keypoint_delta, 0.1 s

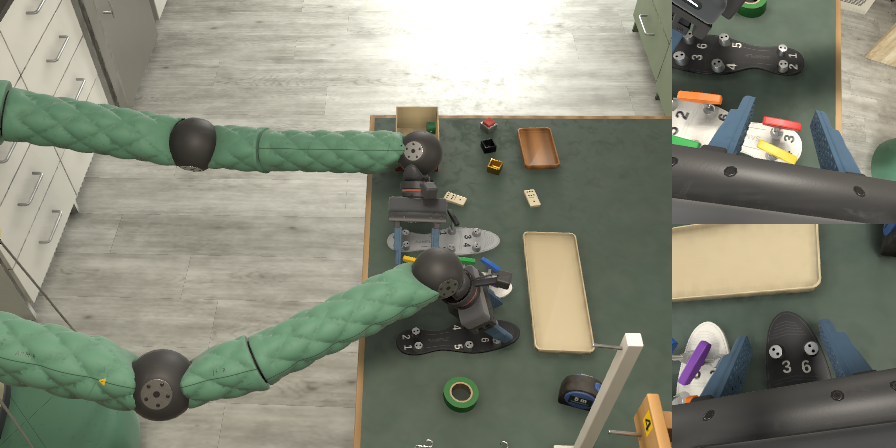R 249 1179 768, 61 79 5, 8 1 -100, 68. L 98 1140 885, -7 65 -76, -100 0 9, 57. Camera 1229, -4 76 65, 100 5 0

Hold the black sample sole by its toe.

R510512500501500505502500496 L496505495502505502502504503
